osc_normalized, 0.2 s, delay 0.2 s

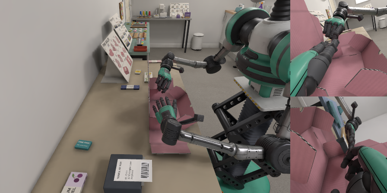R 469 -74 81, 43 41 -81, -20 91 36, 28, tips 16 17 107, 16 77 108, 6 43 74, -10 41 66, -21 39 60. L 422 118 63, -27 -52 -81, -31 84 -43, 29, tips 55 -104 75, 27 -143 97, 4 -153 102, -18 -145 98, -40 -123 85. Base. Camera 530 701 560, 2 -84 -55, -100 -2 0

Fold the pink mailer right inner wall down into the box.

[0.000, 0.000, 0.000, 0.000, 0.000, 0.000, 0.39, 0.000, 0.000, 0.000, 0.000, 0.000, 0.000, 0.000, 0.000, 0.000, 0.000, 0.000, 0.000, 0.000, 0.000, 0.000, -0.001, -0.006, -0.049, 0.000, 0.000, 0.000, 0.38, 0.000, 0.000, 0.000, 0.000, 0.000, 0.000, 0.000, 0.000, 0.000, 0.000, 0.000, 0.000, 0.000, 0.000, 0.000, 0.000, 0.000, 0.000]
